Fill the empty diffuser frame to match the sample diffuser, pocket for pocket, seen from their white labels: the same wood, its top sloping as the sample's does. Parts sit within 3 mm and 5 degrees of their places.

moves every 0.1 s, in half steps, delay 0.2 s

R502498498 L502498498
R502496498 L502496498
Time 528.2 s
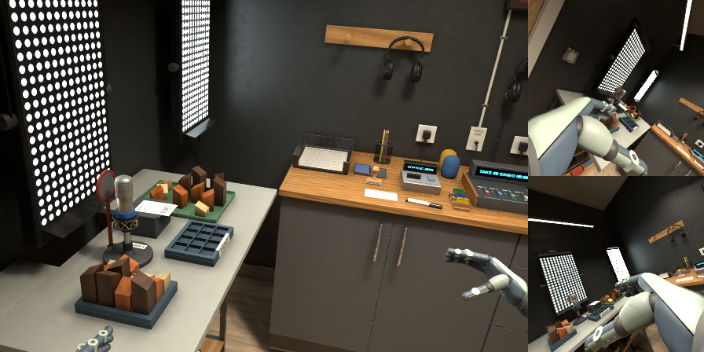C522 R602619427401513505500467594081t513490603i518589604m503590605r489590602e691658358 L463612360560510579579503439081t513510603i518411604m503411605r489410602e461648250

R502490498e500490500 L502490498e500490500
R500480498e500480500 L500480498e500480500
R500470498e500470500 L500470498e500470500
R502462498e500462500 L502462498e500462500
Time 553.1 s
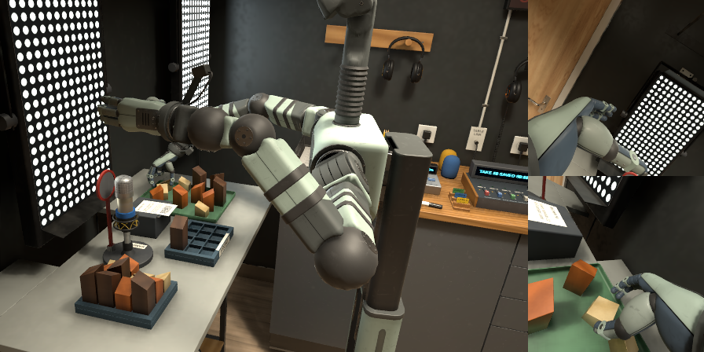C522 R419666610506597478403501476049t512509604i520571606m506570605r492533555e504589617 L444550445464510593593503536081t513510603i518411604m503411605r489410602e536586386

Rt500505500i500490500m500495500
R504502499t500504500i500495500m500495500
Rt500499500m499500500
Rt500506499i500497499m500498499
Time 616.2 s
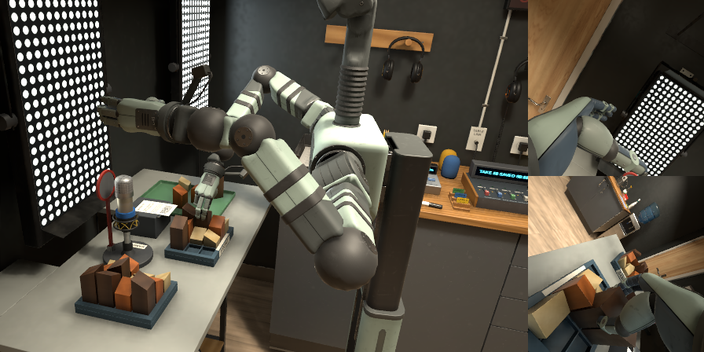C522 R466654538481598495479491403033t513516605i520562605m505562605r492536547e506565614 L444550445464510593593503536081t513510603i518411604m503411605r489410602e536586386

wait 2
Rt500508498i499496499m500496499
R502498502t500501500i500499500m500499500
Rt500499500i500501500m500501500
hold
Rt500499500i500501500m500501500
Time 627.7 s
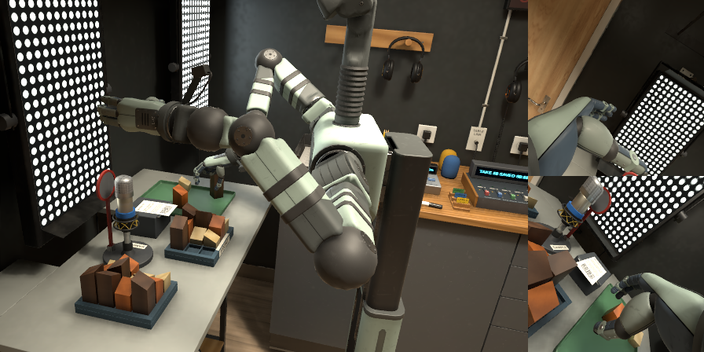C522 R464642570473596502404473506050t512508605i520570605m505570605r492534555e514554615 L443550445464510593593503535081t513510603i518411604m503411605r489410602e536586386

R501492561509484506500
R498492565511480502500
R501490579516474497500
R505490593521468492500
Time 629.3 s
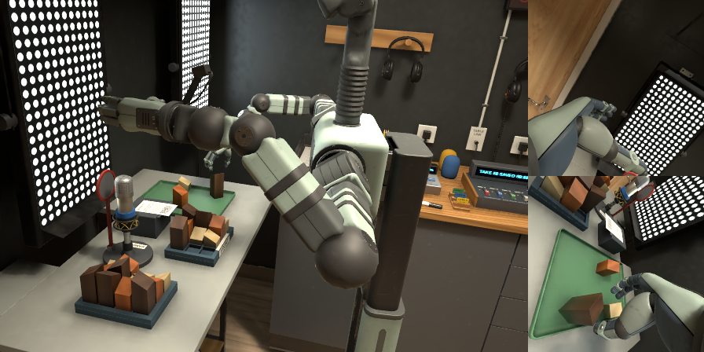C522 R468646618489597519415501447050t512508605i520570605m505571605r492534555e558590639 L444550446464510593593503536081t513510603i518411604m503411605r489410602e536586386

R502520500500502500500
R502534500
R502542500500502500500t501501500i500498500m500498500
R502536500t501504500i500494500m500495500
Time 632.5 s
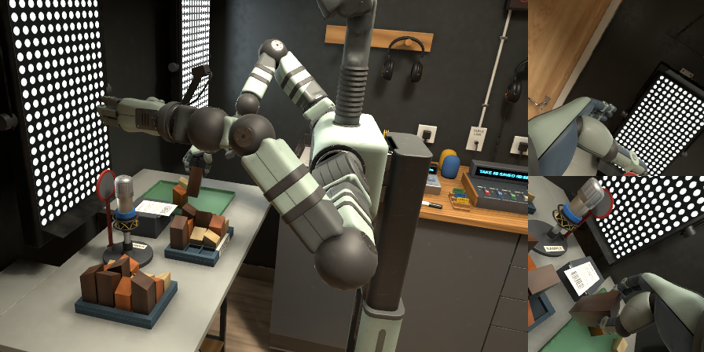C522 R457628558492598517401490512033t512516605i520561605m505562605r492536547e508539593 L444550445464510593593503536081t513510603i518411604m503411605r489410602e536586386

R504482456507516482500
R504490477504510489500
hold
hold
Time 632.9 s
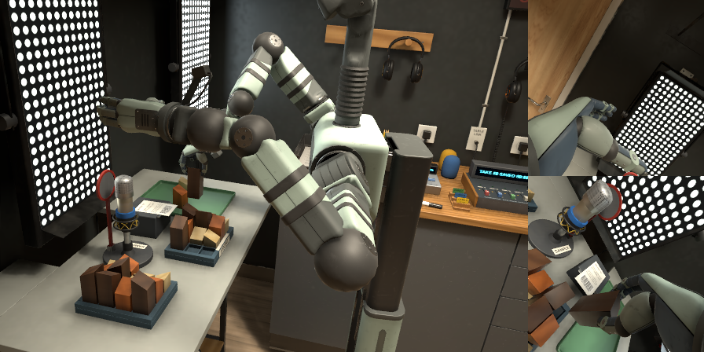C522 R457625549505597522402500522033t512516605i520561605m505562605r492536547e506535576 L443550445464510593593503536081t513510603i518411604m503411605r489410602e536586386

hold
hold
hold
hold
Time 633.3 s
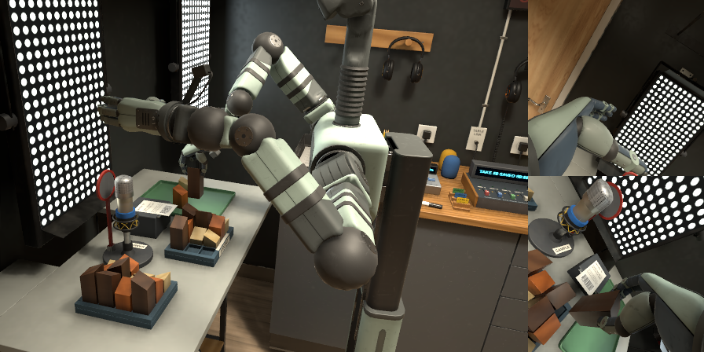C522 R457625549506597522403501523033t512516605i520561605m505562605r492536547e506535576 L444550445464510593593503535081t513510603i518411604m503411605r489410602e536586386

R502500502
R503500504
hold
hold
hold
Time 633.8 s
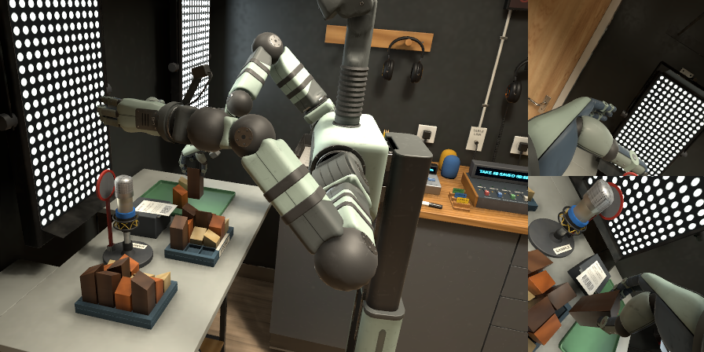C522 R457625549506597522403501522033t512516605i520561605m505562605r492536547e506535576 L444550445464510593593503536081t513510603i518411604m503411605r489410602e536586386

R504504501498502500500
R504512501
R504528501498504500500
R502544502
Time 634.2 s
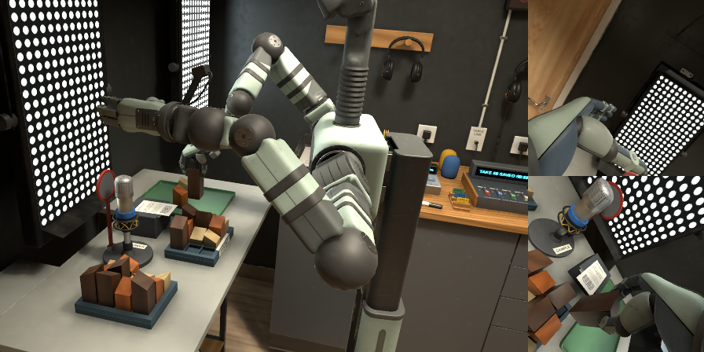C522 R457626549506598521403501523033t512516605i520561605m505562605r492536547e505536576 L444550445464510593593503536081t513510603i518411604m503411605r489410602e536586386

R502560502
R502568502500502502500
R502568502
R502562502
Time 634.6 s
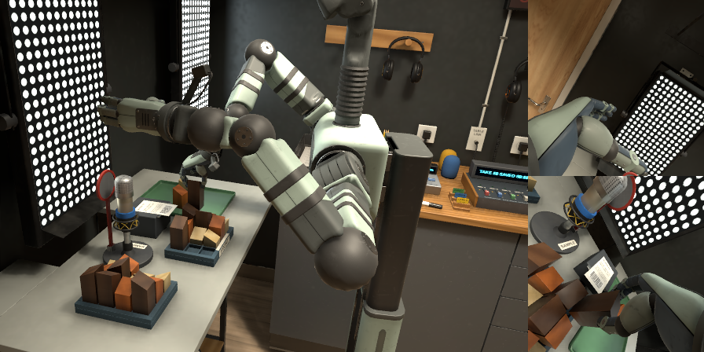C522 R457639549506598521403501525033t512516605i520561605m505562605r492536547e499542572 L443550445464510593593503536081t513510603i518411604m503411605r489410602e536586386

R502542502
R502522502
R503508504
hold
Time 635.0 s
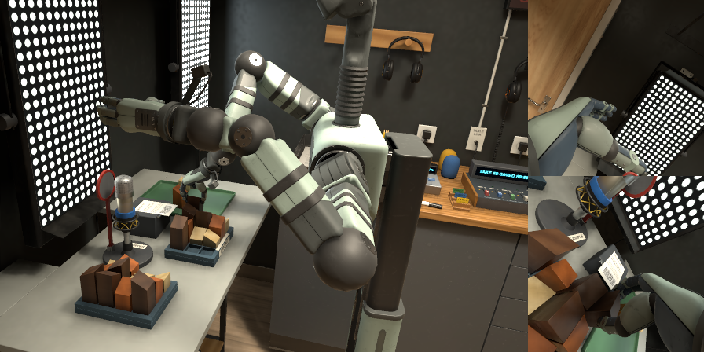C522 R457649549506598521403500526033t512516605i520561605m505562605r492536547e494549569 L443550445464510593593503536081t513510603i518411604m503411605r489410602e536586386

hold
hold
R502502502498498500500
R502506502
R503512504498498500500e493514503
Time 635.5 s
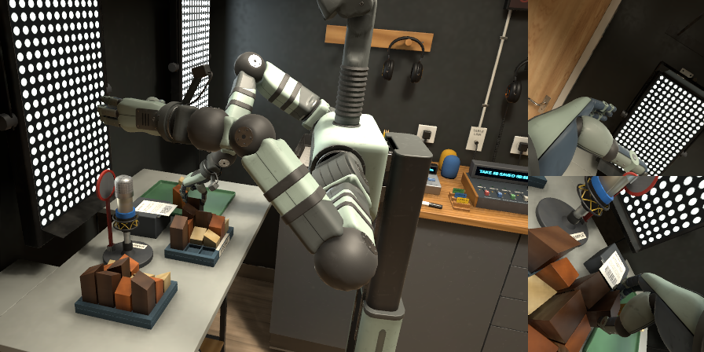C522 R457649549505598520403500525033t512516605i520561605m505562605r492536547e494549569 L444550445464510593593503536081t513510603i518411604m503411605r489410602e536586386

R502516502e488518502
R502516502
R502512502
R502506502
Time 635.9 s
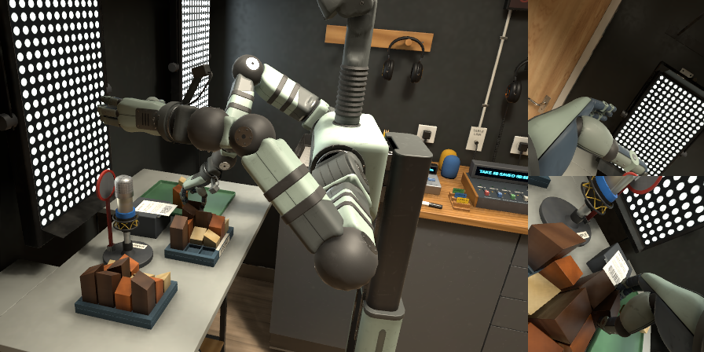C522 R457652549505598520403500524033t512516605i520561605m505562605r492536547e492552570 L444550445464510593593503536081t513510603i518411604m503411605r489410602e536586386

hold
hold
Rt500508499i499496499m500496499
R502498502t500499500i500499500m500499500
Ri500501500m500501500
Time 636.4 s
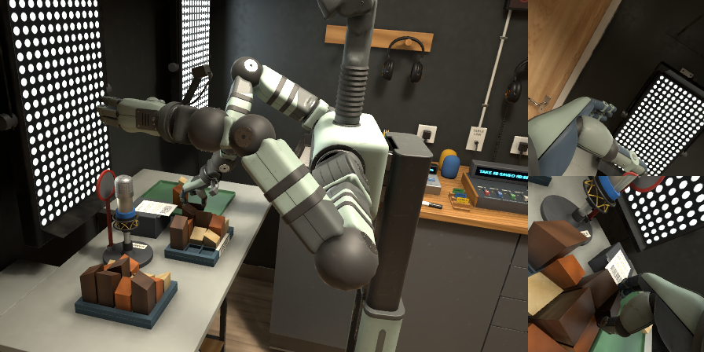C522 R457653549505598520403500524035t512514605i520561605m505562605r492536547e492552569 L444550445464510593593503536081t513510603i518411604m503411605r489410602e536586386

hold
Rt501500500i500501500m500501500
Rt500499500i500501500m500501500
R503492504t500495500i500506500m500505500
R503484504500500502500m500506500r500499504
R503464506501502504500t500497500m500504500
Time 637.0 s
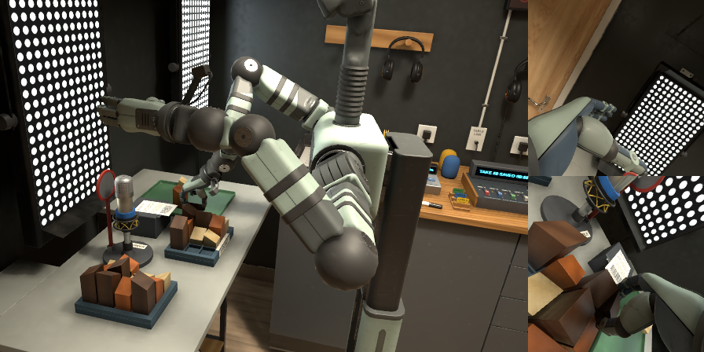C522 R457653549505598520403500524038t512513605i520563605m505564605r492536547e492552570 L444550445464510593593503536081t513510603i518411604m503411605r489410602e536586386

R502446512499504506500t501500500i500501500m500501500r500499505
R499440527498510513500t500499500i500503500m500502500r500499505
R496446542496518521500e529464513
R489468561493528530500m500502500r500500503e520474500
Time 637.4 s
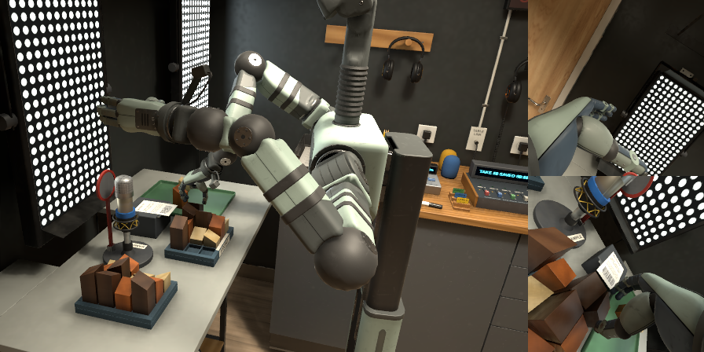C522 R457645551502598519404497526046t513509605i520568605m505568605r492534552e496545572 L443550445464510593593503535081t513510603i518411604m503411605r489410602e536586386

R484488574491534536500e505494495
R481506583487538537500e494506489
R480516589482540536500e485518497
R479516594480544532500e482526522
